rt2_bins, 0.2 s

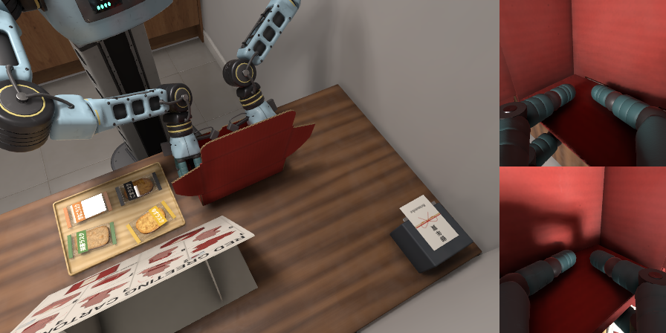R 461 -100 33, 58 -28 -77, 75 -18 63, 12, tips 19 -14 131, 19 14 131, -19 14 131, -19 -15 131. L 522 131 43, 66 2 -75, -74 19 -65, 14, tips 18 15 132, 19 -14 131, -19 -14 131, -19 14 131. Base. Camera 822 -257 774, -36 35 -87, 66 75 3

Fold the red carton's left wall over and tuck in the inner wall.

0 128 128 128 128 128 128 226 128 128 128 128 128 128 128 128 128 128 128 128 129 128 126 129 127 128 221 128 127 128 128 128 128 128 128 128 128 128 128 128 128 128
